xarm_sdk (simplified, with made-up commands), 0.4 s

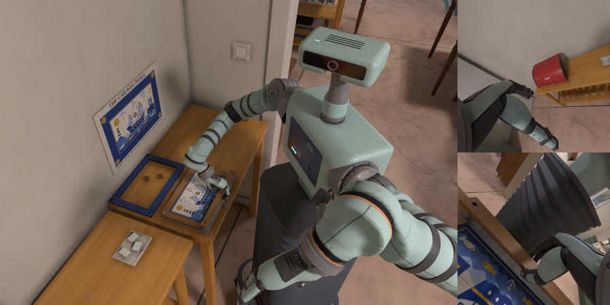R 284 -195 54, 4 5 -100, -77 64 0, 21, tips 13 21 104, 17 55 105, 4 55 105. L 378 415 575, 0 0 -100, -100 0 0, 81, tips 13 10 103, 18 -89 104, 3 -90 105. Base. Camera 511 601 1092, -23 -68 -70, -95 31 0
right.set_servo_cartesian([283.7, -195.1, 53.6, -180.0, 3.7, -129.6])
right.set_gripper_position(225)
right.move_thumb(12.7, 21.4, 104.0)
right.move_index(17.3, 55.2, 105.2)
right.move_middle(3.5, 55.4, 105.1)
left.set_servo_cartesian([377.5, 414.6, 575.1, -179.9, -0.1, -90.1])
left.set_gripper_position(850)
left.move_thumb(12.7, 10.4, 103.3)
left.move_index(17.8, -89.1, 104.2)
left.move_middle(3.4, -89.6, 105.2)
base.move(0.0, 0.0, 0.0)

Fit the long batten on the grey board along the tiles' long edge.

right.set_servo_cartesian([283.9, -195.8, 49.3, -179.9, 3.7, -129.6])
right.set_gripper_position(68)
right.move_thumb(13.1, 27.6, 102.6)
right.move_index(17.9, 51.6, 104.2)
right.move_middle(3.6, 53.5, 104.3)
left.set_servo_cartesian([377.5, 414.7, 575.1, -180.0, 0.0, -90.1])
